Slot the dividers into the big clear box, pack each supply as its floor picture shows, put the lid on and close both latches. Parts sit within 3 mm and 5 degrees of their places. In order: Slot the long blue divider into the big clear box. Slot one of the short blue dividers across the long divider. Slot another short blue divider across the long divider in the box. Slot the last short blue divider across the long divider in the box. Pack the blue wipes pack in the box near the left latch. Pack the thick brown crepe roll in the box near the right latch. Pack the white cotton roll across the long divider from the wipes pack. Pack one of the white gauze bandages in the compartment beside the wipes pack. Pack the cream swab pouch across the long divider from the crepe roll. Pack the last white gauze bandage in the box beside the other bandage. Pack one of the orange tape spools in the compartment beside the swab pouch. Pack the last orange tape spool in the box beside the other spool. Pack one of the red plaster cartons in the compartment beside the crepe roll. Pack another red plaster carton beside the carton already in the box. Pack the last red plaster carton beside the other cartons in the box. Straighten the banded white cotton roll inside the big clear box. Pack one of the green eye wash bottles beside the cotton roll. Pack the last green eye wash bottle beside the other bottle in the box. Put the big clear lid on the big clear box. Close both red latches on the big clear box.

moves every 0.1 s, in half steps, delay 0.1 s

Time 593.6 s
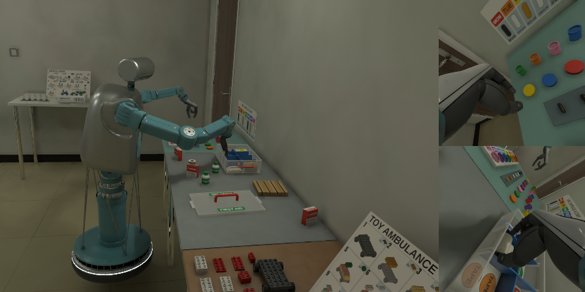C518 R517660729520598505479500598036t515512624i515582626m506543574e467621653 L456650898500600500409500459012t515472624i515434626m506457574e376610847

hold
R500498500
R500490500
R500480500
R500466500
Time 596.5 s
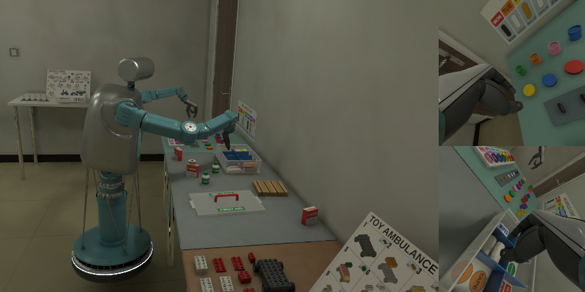C518 R521654731519598503481501598011t515526624i515562626m506543574e469616658 L456650898500600500409500459012t515472624i515434626m506457574e376610847

Rt500504500
Rt500504500
Rt500504500
Rt500505500i500499500
Rt500505500
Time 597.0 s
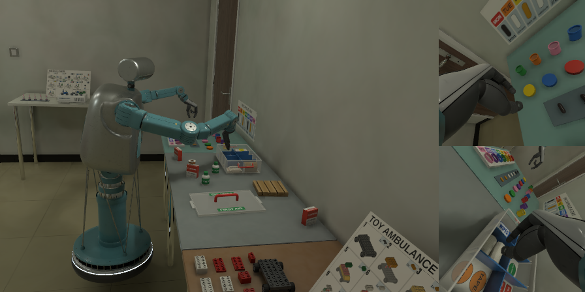C518 R521654731519598503481501598003t516532624i516557626m506543574e469616658 L456650898500600500409500459012t515472624i515434626m506457574e376610847

R500502500t500505500
R500516500t500501500i500498499
R500538500502502501500t500501500i500500499
R500550500t500502500
R500550500i500501500
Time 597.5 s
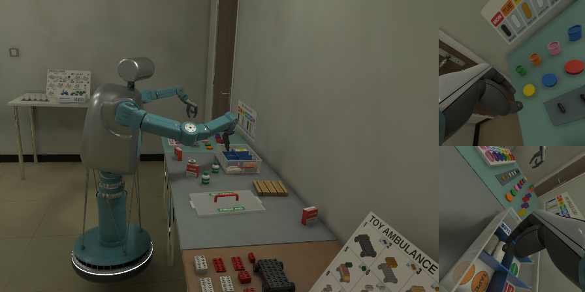C518 R521659731518598503482500598000t516535624i516555625m506543574e468620658 L456650898500600500409500459012t515472624i515434626m506457574e376610847

R499540502
R498530499
R500516500t499500500
hold
R499502504
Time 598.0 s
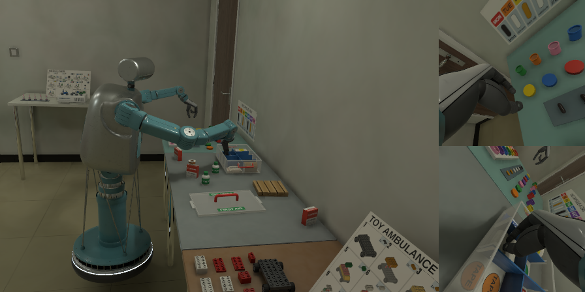C518 R520667731518598504482500598000t515538624i516556625m506543574e467623659 L456650898500600500409500459012t515472624i515434626m506457574e376610847

R496500507500496500500
R495500509i500501501
hold
R502500494500498500500
R501500484500496500500
